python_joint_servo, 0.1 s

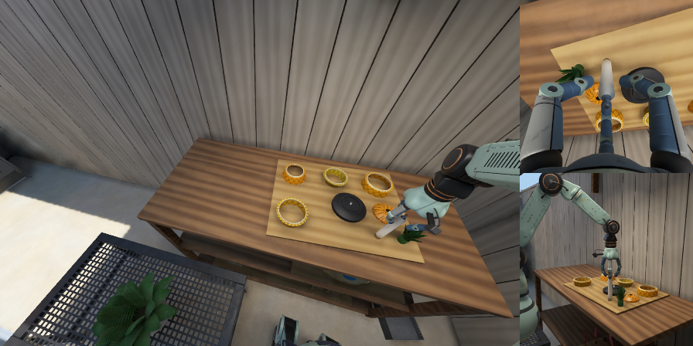R joints 11 16 107 1 50 -69, 439 -89 157, 0 -1 -100, 54 84 0, 44, tips 0 -30 147, 26 15 147, -26 15 146. Torso joints 285. Base. Camera 44 239 672, 61 24 -76, 37 -93 0
arm.servo_j([0.196, 0.275, 1.868, 0.025, 0.872, -1.205])
arm.gripper.move(0.044)
arm.move_thumb(0.000, -0.030, 0.147)
arm.move_index(0.026, 0.015, 0.147)
arm.move_middle(-0.026, 0.015, 0.146)
torso.move(0.285)
base.move(0.000, 0.000, 0.000)

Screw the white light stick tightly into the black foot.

arm.servo_j([0.195, 0.292, 1.884, 0.026, 0.837, -1.205])
arm.move_middle(-0.026, 0.015, 0.147)
